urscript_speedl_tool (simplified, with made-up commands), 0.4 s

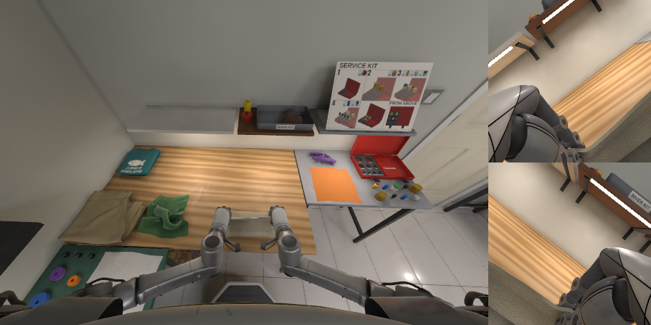R 135 760 333, -1 91 41, -2 -41 91, 0, tips 17 41 135, 26 54 136, 6 54 137, -11 52 132. L -78 759 330, 4 91 41, -8 41 -91, 0, tips 17 -42 135, 26 -53 135, 6 -52 136, -11 -51 132. Base. Head 0 48. Camera 837, 0 75 67, 100 0 0

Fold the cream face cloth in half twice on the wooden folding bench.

right: speedl(in_tool([0.004, -0.042, 0.015, -0.04, 0.00, 0.00]), a=5)
right: rq_move(255)
right: set_thumb([0.000, 0.000, 0.000])
right: set_index([0.000, 0.000, 0.000])
right: set_middle([0.000, 0.000, 0.000])
right: set_ring([0.000, 0.000, 0.000])
left: speedl(in_tool([0.001, 0.040, 0.016, 0.04, 0.00, 0.00]), a=5)
left: rq_move(255)
left: set_thumb([0.000, 0.000, 0.000])
left: set_index([0.000, 0.000, 0.000])
left: set_middle([0.000, 0.000, 0.000])
left: set_ring([0.000, 0.000, 0.000])
set_base([0.000, 0.000, 0.000])
set_head([0.00, 0.00])
